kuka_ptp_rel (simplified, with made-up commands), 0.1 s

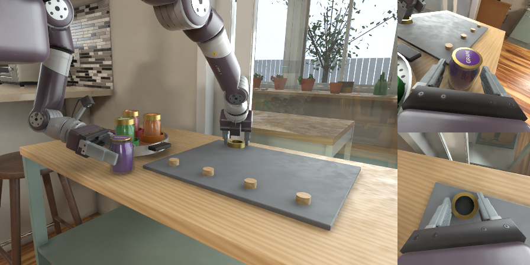R joints 7 95 2 39 65 19 95, 718 -208 31, 60 21 -77, 34 -94 0, 57. L joints -10 69 49 77 -59 -79 167, 363 -52 47, 30 -90 -32, -95 -32 1, 79. Torso joints 786. Base. Camera -83 -546 245, 83 51 -22, 52 -85 2

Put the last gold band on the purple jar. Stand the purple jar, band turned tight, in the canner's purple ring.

R: PTP_REL {A1 0.03, A2 0.26, A3 -0.31, A4 -0.06, A5 -0.37, A6 0.10, A7 0.38}
R: GRIP(47.1)
L: PTP_REL {A1 -0.13, A2 -0.05, A3 0.07, A4 0.07, A5 0.34, A6 -0.10, A7 0.00}
